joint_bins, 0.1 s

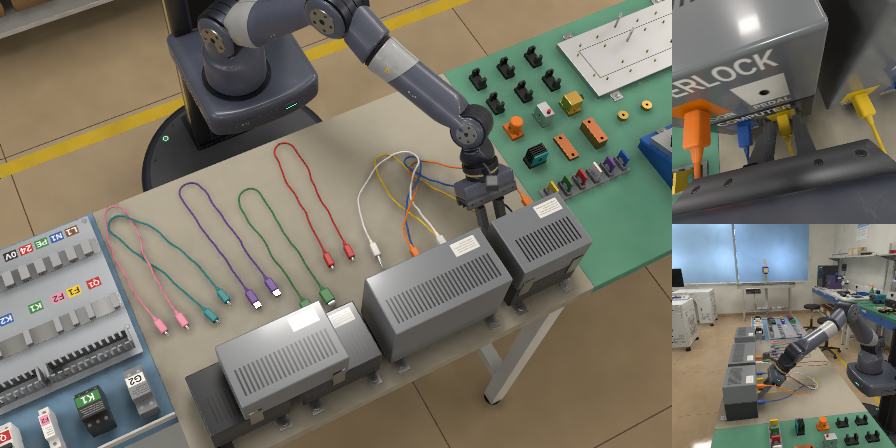R joints -27 55 51 -27 41 43, 734 271 50, 64 -1 -77, -1 -100 1, 26. Torso joints 356. Base. Camera 1267 -398 1503, -42 24 -88, 46 89 2

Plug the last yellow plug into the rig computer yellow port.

128 128 128 128 128 128 59 128 128 128 128
